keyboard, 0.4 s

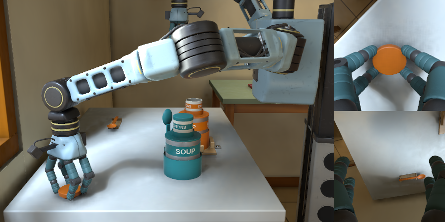R 46 99 1368, 0 100 0, -20 0 -98, 112, tips 19 -66 131, 19 66 131, -19 66 131, -19 -66 131. L -221 379 753, 0 100 0, -78 0 62, 32, tips 20 24 130, 19 -24 130, -19 -24 130, -19 24 130. Base. Camera 396, 0 25 97, 100 0 0

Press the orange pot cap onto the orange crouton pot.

L> w1 x15 thumb 0 6 4 index 0 -7 7 middle 0 -7 7 ring 0 7 7
